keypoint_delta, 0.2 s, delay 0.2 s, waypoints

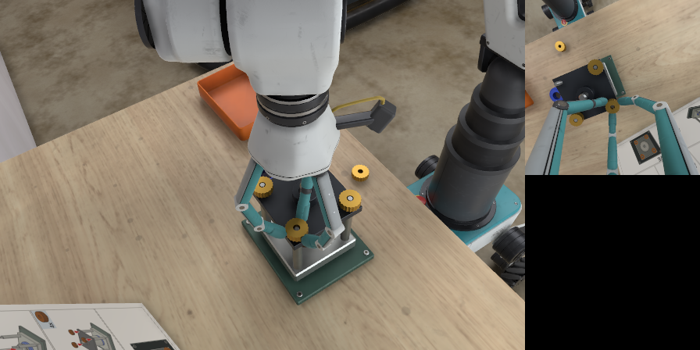R 6 466 280, 0 100 0, -36 0 -93, 23, tips 0 -18 198, 15 9 199, -16 9 199. Camera 594, -6 79 61, 100 8 0

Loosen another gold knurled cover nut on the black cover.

R500500500527500483473500517t500496500i503501501m497502500
